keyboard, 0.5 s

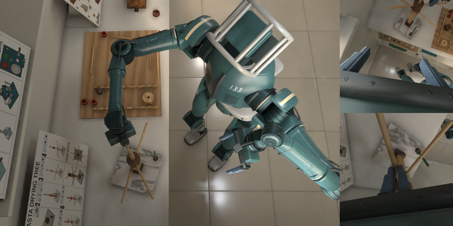R -177 1365 382, 7 99 -14, 88 0 47, 9. L 209 1140 278, -52 85 -9, -15 1 99, 110. Base. Camera 1614, 1 94 35, 100 -1 0

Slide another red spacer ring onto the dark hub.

R> z17
